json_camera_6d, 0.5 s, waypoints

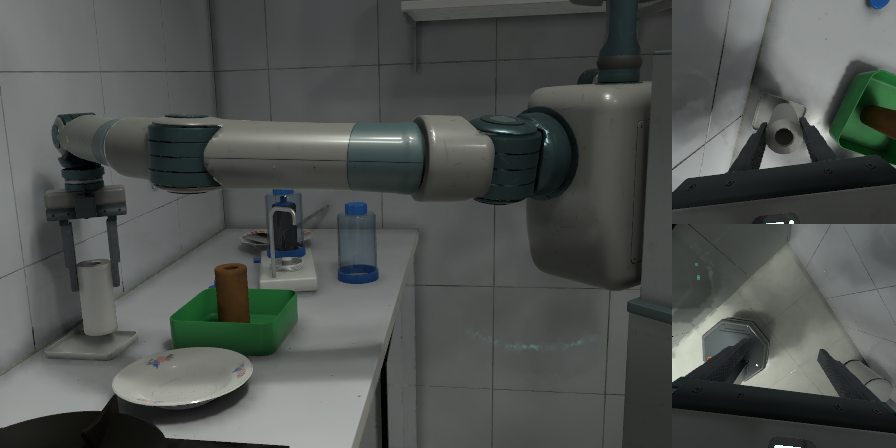R 586 -54 1581, 4 98 21, 84 -14 53, 128. L -425 101 1230, 4 98 21, 96 -10 27, 57. Base. Camera 459, -4 -98 -21
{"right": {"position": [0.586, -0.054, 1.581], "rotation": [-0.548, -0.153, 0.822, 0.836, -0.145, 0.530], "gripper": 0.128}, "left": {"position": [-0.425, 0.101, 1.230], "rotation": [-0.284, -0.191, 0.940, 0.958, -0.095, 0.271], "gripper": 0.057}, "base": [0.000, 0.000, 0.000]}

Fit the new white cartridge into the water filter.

{"right": {"position": [0.586, -0.053, 1.582], "rotation": [-0.548, -0.154, 0.822, 0.836, -0.144, 0.530], "gripper": 0.128}, "left": {"position": [-0.318, 0.033, 1.389], "rotation": [0.054, -0.214, 0.975, 0.998, -0.024, -0.061], "gripper": 0.047}, "base": [0.000, 0.000, 0.000]}
